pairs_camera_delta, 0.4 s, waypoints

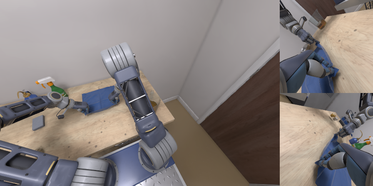R -193 76 768, 0 66 75, -92 29 -26, 0, tips 13 31 105, 14 42 105, 5 37 54, -8 35 48. L -383 138 715, 1 66 75, -92 31 -26, 0, tips 12 -30 105, 14 -42 105, 5 -38 53, -8 -35 48. Camera 682, 0 -66 -75

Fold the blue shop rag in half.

R: position x=-1 y=-8 z=+0 rotation rx=+0.5 ry=+0.1 rz=+0.0 grip=+1 thumb thumb_x=+2 thumb_y=+20 thumb_z=-8 index index_x=+3 index_y=-19 index_z=-9 middle middle_x=+0 middle_y=+1 middle_z=-1 ring ring_x=+0 ring_y=+1 ring_z=-1 | L: position x=-2 y=-7 z=-2 rotation rx=+0.2 ry=-0.2 rz=+0.2 thumb thumb_x=+3 thumb_y=-20 thumb_z=-8 index index_x=+3 index_y=+17 index_z=-8 middle middle_x=+0 middle_y=+0 middle_z=+0 ring ring_x=+0 ring_y=+0 ring_z=+0
